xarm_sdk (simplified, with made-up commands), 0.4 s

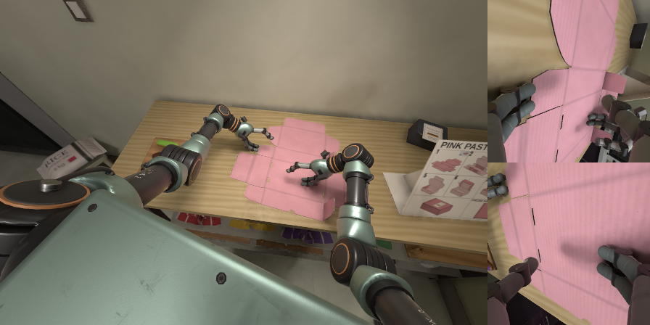R 554 -15 43, -7 60 -80, 11 -79 -60, 72, tips 0 -46 145, 12 43 147, -12 43 147. L 656 177 52, 25 -76 -60, 18 -57 80, 81, tips 0 49 146, 12 -48 146, -12 -50 146. Base. Camera 113 31 697, 52 23 -82, 41 -91 0
right.set_servo_cartesian([553.6, -14.6, 42.9, -142.8, -0.5, 7.6])
right.set_gripper_position(486)
right.move_thumb(0.0, -46.3, 145.4)
right.move_index(11.5, 43.0, 146.7)
right.move_middle(-11.5, 42.8, 146.7)
left.set_servo_cartesian([656.2, 177.2, 51.7, 126.8, -0.4, 17.8])
left.set_gripper_position(546)
left.move_thumb(0.0, 49.4, 145.5)
left.move_index(11.5, -47.7, 146.3)
left.move_middle(-11.5, -49.6, 145.9)
base.move(0.0, 0.0, 0.0)

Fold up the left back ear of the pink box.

right.set_servo_cartesian([552.5, -14.4, 30.4, -141.9, 0.0, 7.8])
right.set_gripper_position(634)
right.move_thumb(0.0, -45.7, 145.6)
right.move_index(11.5, 64.4, 145.6)
right.move_middle(-11.5, 64.8, 144.7)
left.set_servo_cartesian([661.6, 157.4, 87.9, 135.6, 0.2, 17.7])
left.set_gripper_position(540)
left.move_thumb(0.0, 48.9, 145.5)
left.move_index(11.5, -49.0, 146.3)
left.move_middle(-11.5, -46.0, 146.8)
base.move(0.0, -0.2, 0.0)
